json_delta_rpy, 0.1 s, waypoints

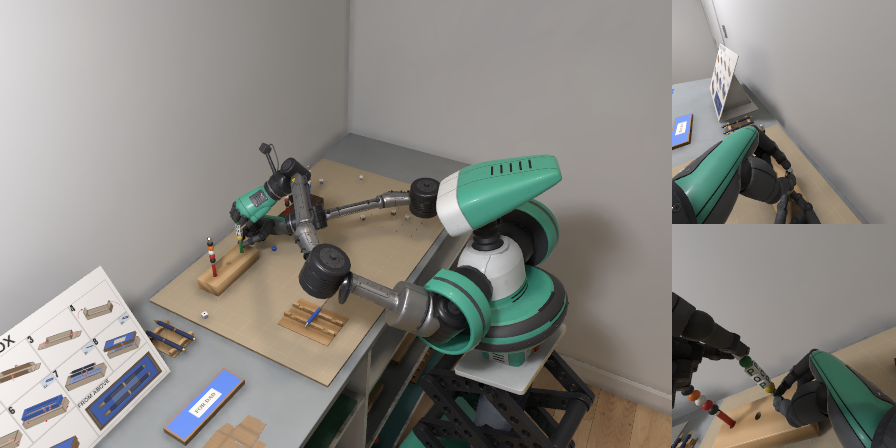R 719 254 75, 17 91 -38, 98 -18 1, 0, tips 15 37 123, 16 54 125, 7 45 63, -10 43 56, -22 42 51. L 713 266 175, 58 -7 -81, -11 -99 0, 2, tips 16 -34 124, 16 -57 126, 6 -45 66, -10 -41 59, -22 -40 54. Base. Camera -311 1120 1092, 51 -63 -58, -78 -63 1

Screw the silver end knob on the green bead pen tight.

{"right": {"position": {"x": -0.1, "y": 0.2, "z": 0.2}, "rotation": {"roll": 0.0, "pitch": 0.6, "yaw": -0.1}, "thumb": {"thumb_x": 2.8, "thumb_y": 22.2, "thumb_z": -9.6}, "index": {"index_x": 4.8, "index_y": -21.1, "index_z": -10.2}, "middle": {"middle_x": 0.0, "middle_y": 0.0, "middle_z": -0.2}, "ring": {"ring_x": -0.1, "ring_y": 0.2, "ring_z": -0.1}, "little": {"little_x": 0.7, "little_y": -0.8, "little_z": 0.7}}, "left": {"position": {"x": 0.0, "y": 0.2, "z": 0.1}, "rotation": {"roll": 0.0, "pitch": 0.0, "yaw": -7.2}, "grip": 0.00, "thumb": {"thumb_x": 0.0, "thumb_y": -6.0, "thumb_z": -2.0}, "index": {"index_x": 0.8, "index_y": 5.6, "index_z": -1.8}, "middle": {"middle_x": 0.0, "middle_y": 0.0, "middle_z": 0.1}, "ring": {"ring_x": -0.1, "ring_y": 0.1, "ring_z": 0.0}, "little": {"little_x": -0.2, "little_y": -0.2, "little_z": -0.7}}, "base": {"forward": -0.1, "left": -0.3, "turn_left": -0.1}}
